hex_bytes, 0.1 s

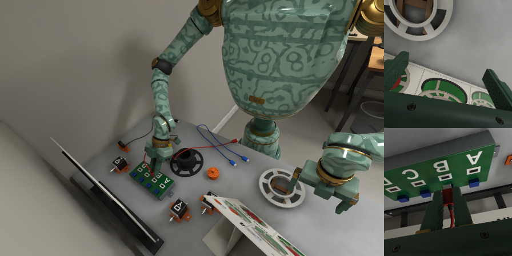R -238 619 418, -34 82 -45, 79 -1 -62, 15. L 284 547 241, 0 100 0, 80 0 -60, 110. Base. Camera 697, -9 68 72, 99 13 0

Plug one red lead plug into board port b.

8067F78457F97F27F4FFA800800800800800800000800800800
